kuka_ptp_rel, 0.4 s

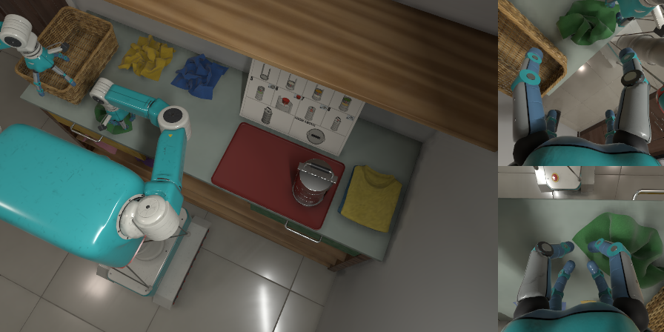R joints 81 -2 -78 73 76 -85 46, 357 119 55, 1 0 -100, 71 70 0, 32, tips 0 -23 123, 22 0 123, 0 23 123, -22 0 123. L joints 65 77 -36 128 -74 106 -22, 339 299 275, -1 0 -100, 0 -100 0, 126, tips 0 73 123, 73 0 123, 0 -73 123, -73 0 123. Torso joints 451. Base. Camera -44 -583 1330, 31 14 -94, 40 -92 0

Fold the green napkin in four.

R: PTP_REL {A1 0.62, A2 -0.52, A3 -1.38, A4 -1.09, A5 0.92, A6 1.43, A7 -0.11}
R: GRIP(32.2)
L: PTP_REL {A1 0.11, A2 0.03, A3 0.05, A4 -0.07, A5 0.12, A6 0.08, A7 -0.01}
SET_torso({t1 -0.9})
